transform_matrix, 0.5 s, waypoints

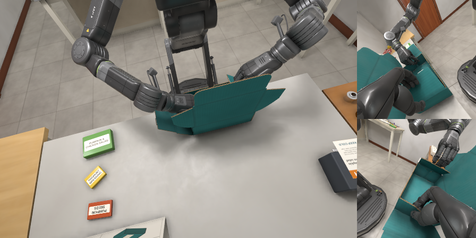R 414 -112 852, -20 4 -98, 5 100 3, 0, tips 16 39 124, 24 51 126, 5 51 122, -9 31 79, -18 32 73. L 421 110 933, 1 -6 -100, -3 100 -6, 44, tips 15 -17 124, 21 -76 125, 3 -76 125, -12 -78 122, -27 -79 110. Base. Camera 797 -138 1467, -49 -2 -87, 18 98 -12
right matrix: -0.979 0.051 -0.199 0.414 0.043 0.998 0.044 -0.112 0.201 0.034 -0.979 0.852; gripper: 0.000; thumb: 0.016 0.039 0.124; index: 0.024 0.051 0.126; middle: 0.005 0.051 0.122; ring: -0.009 0.031 0.079; little: -0.018 0.032 0.073
left matrix: -0.999 -0.034 0.005 0.421 -0.035 0.998 -0.057 0.110 -0.003 -0.057 -0.998 0.933; gripper: 0.044; thumb: 0.015 -0.017 0.124; index: 0.021 -0.076 0.125; middle: 0.003 -0.076 0.125; ring: -0.012 -0.078 0.122; little: -0.027 -0.079 0.110
base: 0.000 0.000 0.000

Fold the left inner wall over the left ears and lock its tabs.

right matrix: -0.972 0.056 -0.229 0.412 0.048 0.998 0.040 -0.114 0.230 0.028 -0.973 0.845; thumb: 0.026 0.070 0.110; index: 0.019 0.034 0.119; middle: 0.005 0.034 0.110; ring: -0.010 0.032 0.080; little: -0.017 0.033 0.075
left matrix: -1.000 -0.028 0.014 0.422 -0.031 0.911 -0.411 0.106 -0.001 -0.411 -0.912 0.896; gripper: 0.046; index: 0.021 -0.078 0.125; middle: 0.004 -0.079 0.126; ring: -0.012 -0.079 0.122
